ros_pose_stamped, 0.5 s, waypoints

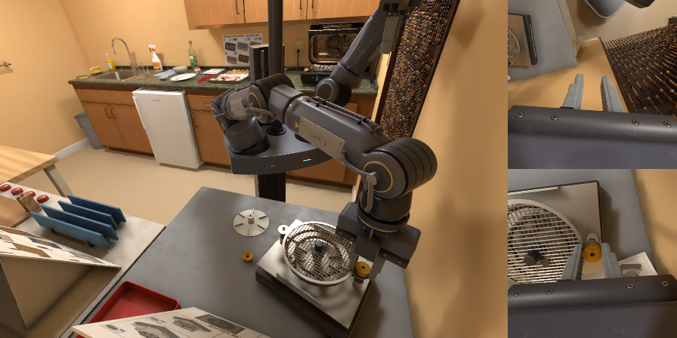R 675 -53 134, 0 0 -100, 81 59 0, 26. L 353 159 453, 0 0 -100, -61 79 0, 24. Base. Camera 884 -286 539, -82 15 -56, 22 97 -6
right_pose: {position: {x: 0.6748, y: -0.0526, z: 0.1337}, orientation: {x: 0.453, y: 0.892, z: 0.002, w: 0.000}}
right_gripper: {position: 0.0256}
left_pose: {position: {x: 0.3533, y: 0.1586, z: 0.4529}, orientation: {x: 0.321, y: -0.947, z: -0.002, w: 0.001}}
left_gripper: {position: 0.0242}
base: {forward: 0.0000, left: 0.0000, turn_left: 0.000}

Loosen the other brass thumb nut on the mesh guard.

right_pose: {position: {x: 0.6758, y: -0.0527, z: 0.1340}, orientation: {x: -0.093, y: 0.996, z: 0.001, w: 0.003}}
right_gripper: {position: 0.0001}
left_pose: {position: {x: 0.3537, y: 0.1585, z: 0.4528}, orientation: {x: 0.321, y: -0.947, z: -0.002, w: 0.001}}
base: {forward: 0.0001, left: 0.0000, turn_left: 0.000}
